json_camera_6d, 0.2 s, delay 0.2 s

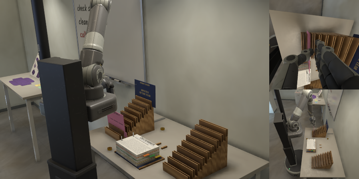R -155 81 2022, 29 86 42, 78 -47 42, 1, tips 0 -13 176, 30 11 189, 0 11 189, -30 13 190. Base. Camera 861, -6 -96 -28
{"arm": {"position": [-0.155, 0.081, 2.022], "rotation": [-0.559, -0.201, 0.804, 0.776, -0.467, 0.423], "gripper": 0.001, "thumb": [0.000, -0.013, 0.176], "index": [0.030, 0.011, 0.189], "middle": [0.000, 0.011, 0.189], "ring": [-0.030, 0.013, 0.190]}, "base": [0.000, 0.000, 0.000]}

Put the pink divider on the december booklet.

{"arm": {"position": [-0.156, 0.085, 2.018], "rotation": [-0.545, -0.204, 0.813, 0.785, -0.464, 0.410], "gripper": 0.002, "thumb": [0.000, -0.015, 0.176], "index": [0.030, 0.010, 0.189], "middle": [0.000, 0.010, 0.189], "ring": [-0.030, 0.012, 0.190]}, "base": [0.000, 0.000, 0.000]}
